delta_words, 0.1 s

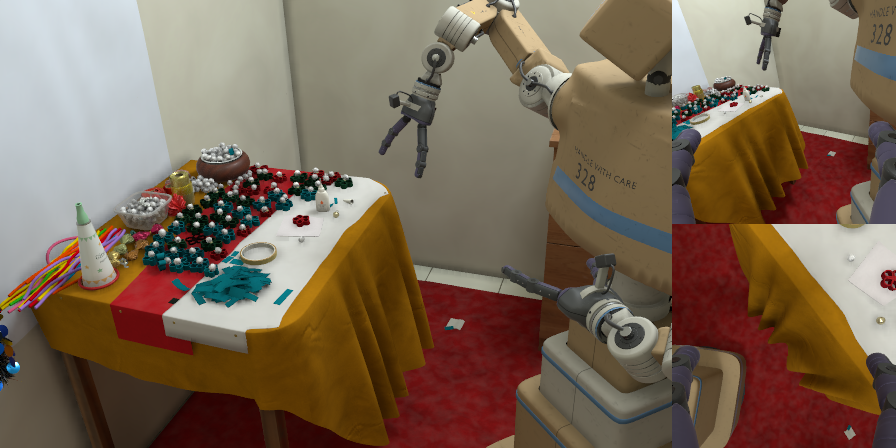R 95 658 1460, -39 90 -19, -47 -2 88, 126, tips 0 -74 146, 0 74 147. L 298 640 957, -23 7 97, 97 13 22, 126, tips 0 75 146, 0 -74 147. Camera 869, -4 49 87, 100 8 0

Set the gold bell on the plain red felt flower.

R down 22 away 1 tipaway 0 L down 22 tipaway 0
